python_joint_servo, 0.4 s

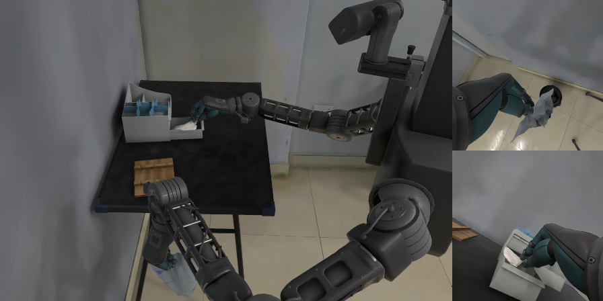R joints 32 34 -18 68 107 -24 -66, 753 -330 845, 67 33 -66, 62 23 75, 0, tips 10 39 126, 23 47 125, 6 54 127, -10 43 56. L joints 59 51 -54 96 61 -107 110, 551 304 855, -11 -41 -90, -23 -87 43, 0, tips 16 -44 125, 22 -54 127, 4 -44 123, -12 -47 122. Torso joints 235. Base. Camera 175 897 1737, 27 -74 -61, -94 -35 2
right.servo_j([0.562, 0.597, -0.311, 1.189, 1.873, -0.423, -1.159])
right.gripper.move(0.000)
right.move_thumb(0.010, 0.039, 0.126)
right.move_index(0.023, 0.047, 0.125)
right.move_middle(0.006, 0.054, 0.127)
right.move_ring(-0.010, 0.043, 0.056)
left.servo_j([1.029, 0.886, -0.940, 1.681, 1.057, -1.864, 1.916])
left.gripper.move(0.000)
left.move_thumb(0.016, -0.044, 0.125)
left.move_index(0.022, -0.054, 0.127)
left.move_middle(0.004, -0.044, 0.123)
left.move_ring(-0.012, -0.047, 0.122)
torso.move(0.235)
base.move(0.000, 0.000, 0.000)

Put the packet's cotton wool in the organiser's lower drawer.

right.servo_j([0.769, 0.702, -0.611, 1.112, 1.602, -0.495, -0.749])
right.move_thumb(0.016, 0.060, 0.118)
right.move_index(0.022, 0.043, 0.123)
right.move_middle(0.006, 0.044, 0.121)
left.servo_j([1.032, 0.883, -0.944, 1.681, 1.051, -1.870, 1.917])
left.move_thumb(0.022, -0.088, 0.096)
left.move_index(0.018, -0.024, 0.111)
left.move_middle(0.005, -0.035, 0.117)
